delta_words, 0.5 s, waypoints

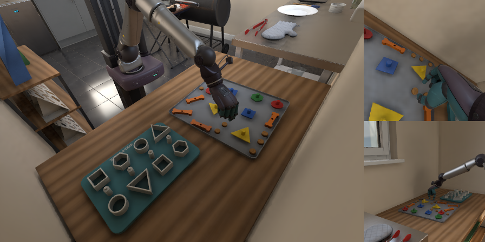R 140 499 499, 0 100 1, 61 0 -79, 18, tips 15 24 124, 15 69 125, 6 43 74, -10 40 66, -22 39 60. Base. Camera 564, -5 72 69, 100 7 0

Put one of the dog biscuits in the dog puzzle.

R down 51 away 2 tipaway 0 open 1t500500500i500500500m501500500r501500500l500500500 B500500500
